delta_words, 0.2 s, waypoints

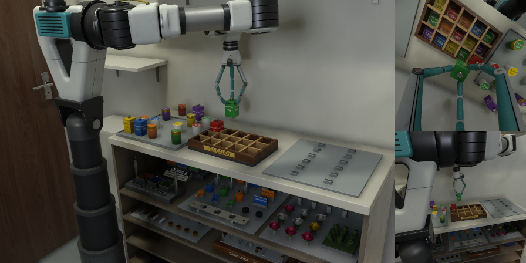R 119 438 1474, 0 100 0, -79 0 61, 43, tips 0 -26 199, 25 13 199, -25 14 199. Base. Camera 604, -2 36 93, 100 4 0

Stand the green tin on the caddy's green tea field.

R left 14 up 1 near 25 tipaway 0 close 15t500505499i489495498m512496497 B500500500
